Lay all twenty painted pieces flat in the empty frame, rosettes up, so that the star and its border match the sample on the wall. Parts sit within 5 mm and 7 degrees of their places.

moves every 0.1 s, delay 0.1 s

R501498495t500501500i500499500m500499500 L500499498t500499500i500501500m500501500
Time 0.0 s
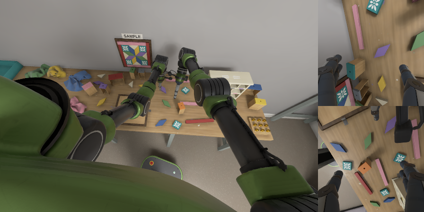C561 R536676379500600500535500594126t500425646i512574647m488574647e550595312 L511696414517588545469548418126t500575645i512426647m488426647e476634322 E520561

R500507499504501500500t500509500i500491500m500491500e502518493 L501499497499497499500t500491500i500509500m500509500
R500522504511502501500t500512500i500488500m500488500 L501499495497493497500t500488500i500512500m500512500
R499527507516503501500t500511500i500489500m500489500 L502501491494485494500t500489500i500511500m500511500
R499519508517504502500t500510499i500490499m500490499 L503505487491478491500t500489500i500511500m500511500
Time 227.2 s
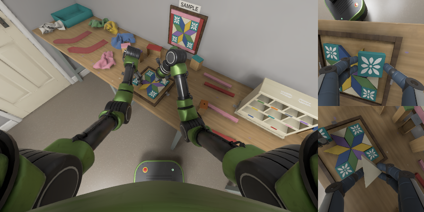C560 R510649386507587548587471540028t500477645i512522646m488522646e542641295 L461672401516598488422520559054t500536645i512464647m488464647e456629312 E500560

hold
L500502500
hold
hold
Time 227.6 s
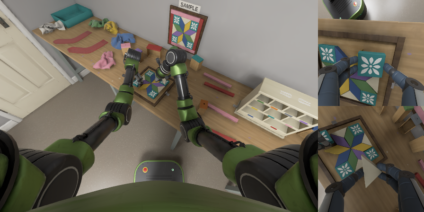C560 R510649386507587548587471540028t500477645i512522646m488522646e542642296 L461676401515598489422519559054t500536645i512464647m488464647e455630311 E500560

hold
L500499498
L499501499
L498503499500499499500
L498505500
L499506500
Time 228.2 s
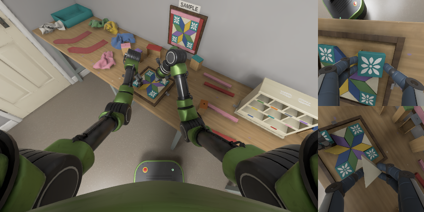C560 R510649386507587548587471540028t500477645i512522646m488522646e542642296 L460677401515598489421519559054t500536645i512464647m488464647e455630311 E500560

L500506499
L501506499
L501507498
L500507499
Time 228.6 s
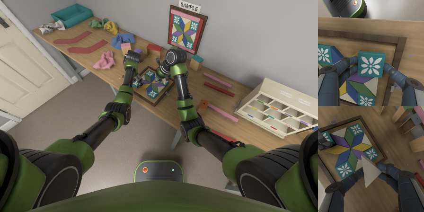C560 R510649386507587548587471540028t500477645i512522646m488522646e542642296 L460679401516598489421519558054t500536645i512464647m488464647e455630311 E500560

L501506499
L502504499
L503502500
hold
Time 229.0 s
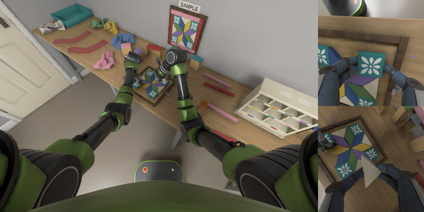C560 R510649386507587548587471540028t500477645i512522646m488522646e542642296 L461681401516598489421520558054t500536645i512464647m488464647e455630311 E500560

hold
hold
Lt500492500i500508499m500508499
Lt500497500i500503500m500503500
Lt500501500i500499500m500499500
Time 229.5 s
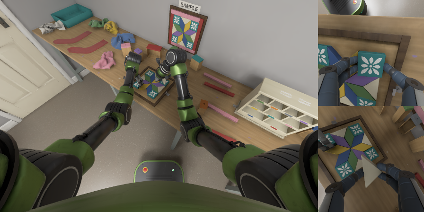C560 R510649386507587548587471540028t500477645i512522646m488522646e542642296 L461682401516598489421519558055t500536645i512464647m488464647e455630311 E500560

Lt500501499i500498500m500498500
Lt500503500i500497500m500497500
Lt500504500i500496500m500496500
Lt500505500i500496500m500496500
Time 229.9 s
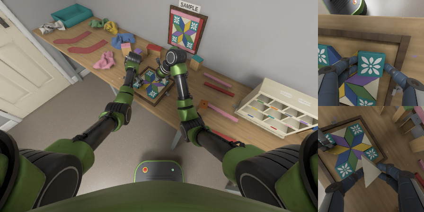C560 R510649386507587548587471540028t500477645i512522646m488522646e542642296 L461682401516598489421519558059t500538645i512462647m488462647e455630311 E500560

hold
Lt500502500
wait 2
L502498498
L503498497
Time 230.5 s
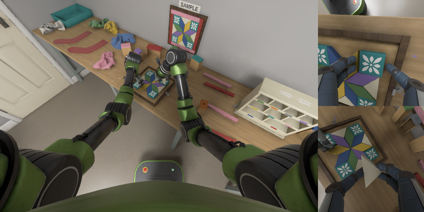C560 R510649386507587548587471540028t500477645i512522646m488522646e542642296 L461682401516598489421519558067t500543645i512459647m488459647e455630311 E500560

L504498496
L503499496
R500499494 L502499497
R499500488501500500500 L501498498
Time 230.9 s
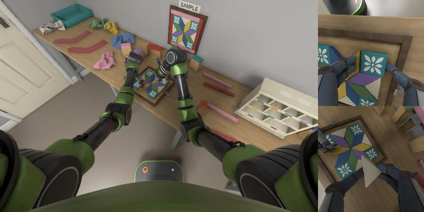C560 R510649386507587548587471540028t500477645i512522646m488522646e542642296 L462681401516598489421519558067t500543645i512459647m488459647e456630311 E500560

R496504478501499500500 L501495498
R493510469502497500500 L500490499
R485518463500495499500 L499484499
R477525462498492497500 L498478500
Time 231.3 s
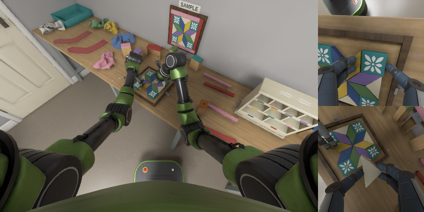C560 R509650382506587549587471540028t500477645i512522646m488522646e542644291 L462681400516598489421519558067t500543645i512459647m488459647e456630310 E500560

R466530472495489495500 L492476503501502501500
R458533485493488493500 L483475508502505502500
R454533501491487491500 L470475514503509503500
R453530513489487490500 L460474519505512503500
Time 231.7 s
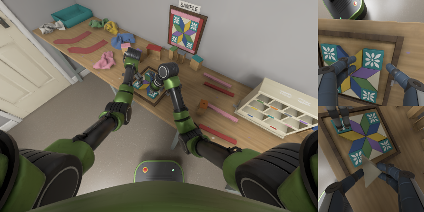C560 R501658371505588547582469549028t500477645i512522646m488522646e540648285 L461674401515598489422519559067t500543645i512459647m488459647e455629312 E500560

R456526520487488489500 L451472522506514504500
R460521523487488489500 L446470525506516505500
R466517522487489489500 L445469526506517505500
R473514520488491491500 L446471525506518505500
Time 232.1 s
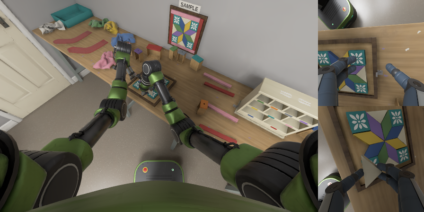C560 R485669376511593535568468566028t500477645i512522646m488522646e530638295 L446665409510599493431512572067t500543645i512459647m488459647e450626315 E500560

R478513517490493493500 L451474522506516505500
R482512515494495496500 L457478519505514505500
R486510511497497498500 L467482515504511504500
R491508507499498499500 L477486511503508503500
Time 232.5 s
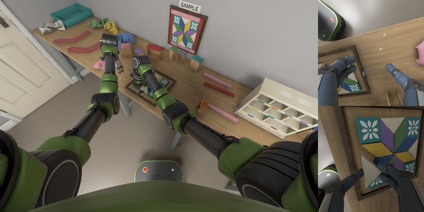C560 R477674383517595525559470575028t500477645i512522646m488522646e521623307 L429656417503600498446504584067t500543645i512459647m488459647e442621319 E500560

R496505504 L486491506502505502500
R499503501 L493495502
R500501500
R501500499500500501500
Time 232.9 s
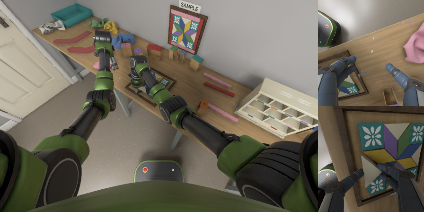C560 R474677385518595524557470577028t500477645i512522646m488522646e518618310 L422653420501600500452500588067t500543645i512459647m488459647e439618321 E500560

hold
hold
hold
R500500499
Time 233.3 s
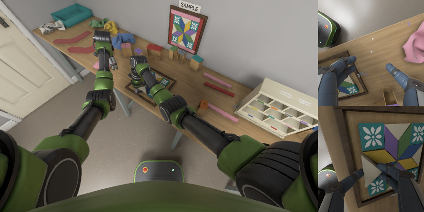C560 R474677385517596524557471577028t500477645i512522646m488522646e518618310 L422653421500600500452500588067t500543645i512459647m488459647e439618321 E500560

R499503499500499500500
R499505499
R500506499
R501506499
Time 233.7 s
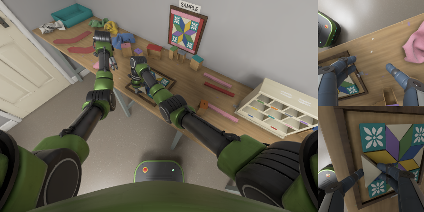C560 R473678385517596524557471577028t500477645i512522646m488522646e518617310 L422653421500600500452500588067t500543645i512459647m488459647e439618321 E500560

R501506499
R502507499
R502506499
R503504501
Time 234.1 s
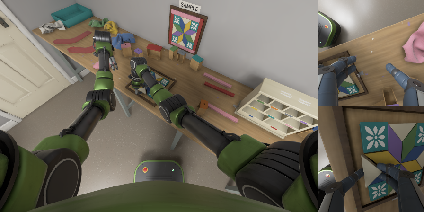C560 R473681385517596524557471577028t500477645i512522646m488522646e518617311 L422653420500600500452500588067t500543645i512459647m488459647e439618321 E500560

R503502502
hold
hold
hold
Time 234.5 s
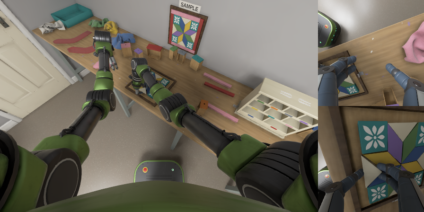C560 R474682386517596524557471577028t500477645i512522646m488522646e518616312 L422653420500600500452500588067t500543645i512459647m488459647e439618321 E500560

hold
Lt500504501i500496501m500496501
Lt500514503i500486502m500486502
Lt500525502i500479502m500479502
Lt500525500i500472499m500472499
hold
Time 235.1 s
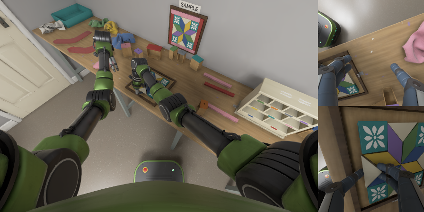C560 R474682386517596524557471577028t500477645i512522646m488522646e518616312 L422653421500600500452500588100t500560648i512443649m488443649e439618321 E500560

Lt500510498m500487498
hold
Lt500503499i500498499
Rt500507498i500494498m500494498 Lt500498500i500502500m500503500
Rt500503499i500498499m500498499 Lt500489500i500511500m500512500
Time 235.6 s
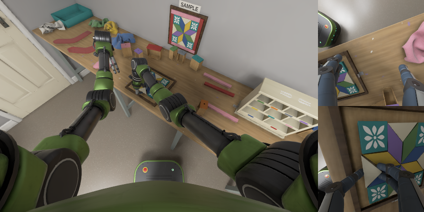C560 R474682386517596524557471577028t500477645i512522646m488522646e518616312 L422653421500600500452500588126t500575646i512427647m488426647e439618321 E500560

Rt500499500i500501500m500501500 Lt500489500i500512500
Rt500498500i500502500m500502500 Lt500490499i500510499m500510499
R501498499t500497500i500503500m500503500 Lt500490499i500510499m500510499
Rt500496500i500504500m500504500 Lt500489500i500511500m500511500
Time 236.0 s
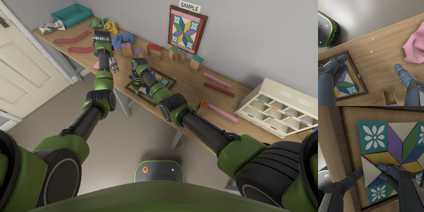C560 R474682386517596524557471577032t500475645i512523646m488524646e518616312 L422653421500600500452500588106t500562646i512440647m488439647e439618321 E500560

Ri500504500 Lt500488500i500512500m500512500
R501499498t500497500 Lt500488500i500512500m500512500
Ri500502500 Lt500489496i500512495m500512496
Rm500501500 Lt500488491i500512490m500512491
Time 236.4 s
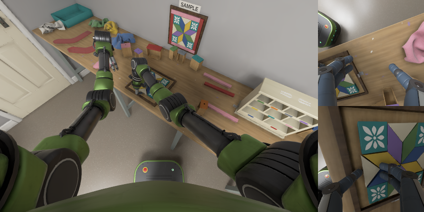C560 R474682386517596524557471577039t500471645i512527646m488527646e518616312 L422653420500600500452500588078t500549646i512453647m488453647e439618321 E500560

Ri500501500 Lt500487485i500513484m500513484
Lt500488487i500511488m500511487
Lt500489492i500511493m500510492
Rt500499500 Lt500489497i500510498m500510498
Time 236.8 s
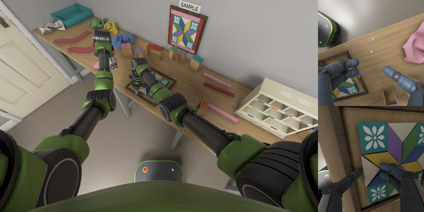C560 R474682386517596524557471577040t500471645i512528646m488528646e518616312 L422653420500600500452500588047t500533631i512469632m488469632e439618321 E500560

Lt500499498i500501499m500501499
Lt500497500i500502500m500502500
Lt500498499i500501499m500501499
Lt500494498i500504499m500504499
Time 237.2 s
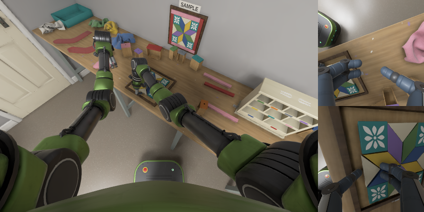C560 R474682386517596524557471577040t500471645i512528646m488528646e518616312 L422653420500600500452500588037t500528629i512474631m488473631e439618321 E500560

Lt500499500i500501500m500501500
Lt500498500i500502500m500502500
Rt500498500 Lt500500501
R502499500t500498501 Lt500498500
R503499501 Lt500500501
R504499502
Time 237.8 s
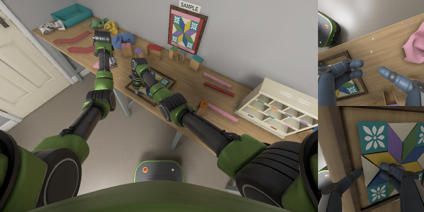C560 R474682386517596524557471577041t500470645i512528646m488528646e518616312 L422653421500600500452500588030t500524629i512477630m488477630e439618321 E500560

R504499502
hold
R503498500t500501500
R502495499
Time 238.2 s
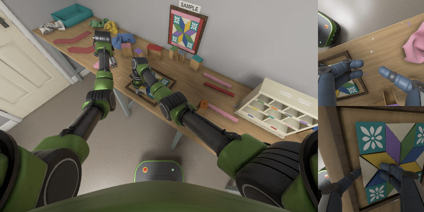C560 R474682387517596524557471577042t500469646i512528646m488528646e518615313 L422653421500600500452500588030t500524630i512477630m488477630e439618321 E500560

R501490498
R500483497
R501478496500499500500
R505480493500495500500
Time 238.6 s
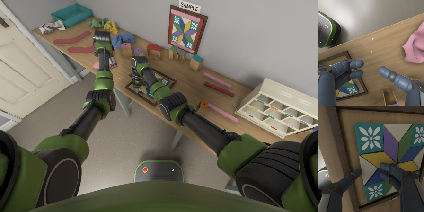C560 R474679387517596524557471577041t500470646i512528646m488528646e518615312 L422653420500600500452500588030t500524630i512477630m488477630e439618321 E500560

R509484489501490500500
R513490485507489504500
R515493482515490508500
R520494476522486511500
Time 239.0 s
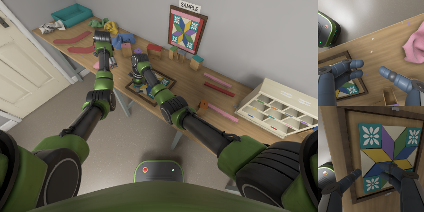C560 R476674385514595527550470581041t500470646i512528646m488528646e520621309 L422653420501600500452500588030t500524630i512477630m488477630e439618321 E500560

R525492471528480510500
R529491467530472504500
R531491466531466497500
R529492469530462488500
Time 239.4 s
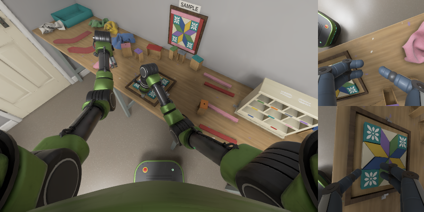C560 R482671378496585553538452579041t500470646i512528646m488528646e532642290 L422653420500600500452500588030t500524630i512477630m488477630e439618321 E500560

R525493473528461481500
R522493477524461475500
R519494480521462470500 L501499499
R518494482517463466500 L504498499500501500500
